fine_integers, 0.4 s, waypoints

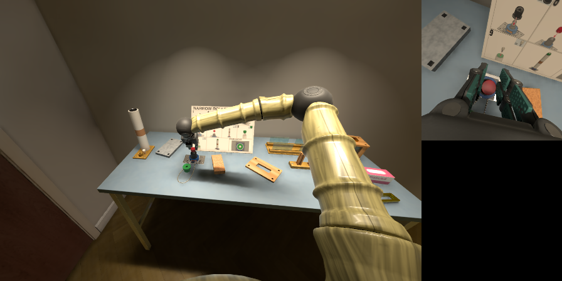R 837 -45 110, 53 -14 -83, -26 -97 -1, 28. Head -11 34. Camera 137 -18 609, 81 -16 -56, -19 -98 0
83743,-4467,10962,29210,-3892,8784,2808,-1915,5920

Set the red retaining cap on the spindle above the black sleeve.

83748,-4435,10762,29174,-3890,8661,1975,-1911,5922
